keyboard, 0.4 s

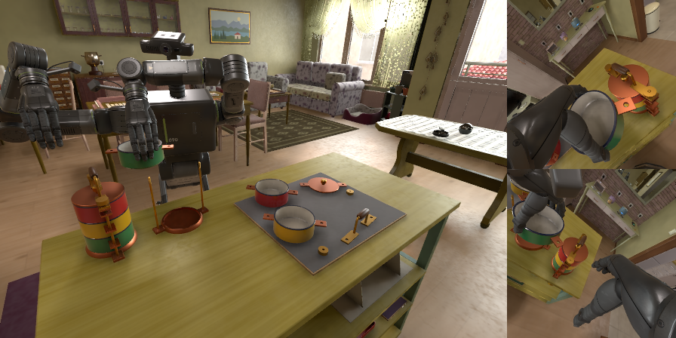R -539 233 678, 0 100 0, 56 0 -83, 96, tips 15 -12 123, 21 106 124, 4 106 125, -13 107 122, -28 104 102. L -326 274 694, -1 100 0, -40 0 92, 96, tips 15 16 120, 21 -114 119, 4 -112 123, -12 -108 121, -29 -106 101. Base. Camera 508, 1 43 90, 100 -1 0

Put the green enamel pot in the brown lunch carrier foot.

L> d58 r15 s13 q16 middle 0 1 1 ring 0 1 0
